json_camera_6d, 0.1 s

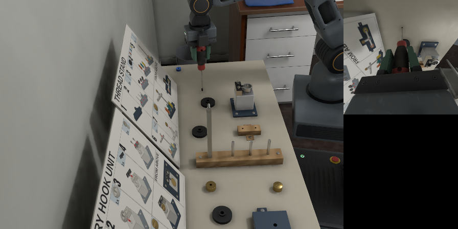R 96 -201 1253, 7 77 63, 98 -17 11, 33. Base. Camera 807, -8 -77 -63
{"arm": {"position": [0.096, -0.201, 1.253], "rotation": [-0.192, -0.610, 0.769, 0.979, -0.172, 0.109], "gripper": 0.033}, "base": [0.000, 0.000, 0.000]}

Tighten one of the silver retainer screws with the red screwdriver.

{"arm": {"position": [0.096, -0.200, 1.254], "rotation": [-0.192, -0.607, 0.771, 0.979, -0.171, 0.108], "gripper": 0.030}, "base": [0.000, 0.000, 0.000]}
